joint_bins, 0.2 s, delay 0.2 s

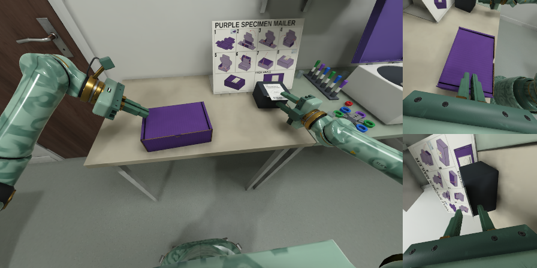R joints 13 69 -14 110 144 9 9, 608 -385 79, 96 27 -11, -11 1 -99, 35. L joints 66 40 -34 102 125 -102 -5, 548 136 120, 7 -71 -70, -100 -9 0, 6. Torso joints 195. Base. Head -7 52. Camera 207 -9 420, 61 -7 -79, -12 -99 0

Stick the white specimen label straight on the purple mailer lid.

112 131 141 136 121 131 134 0 138 125 118 124 127 120 137 18 129 128 128 128 128 128
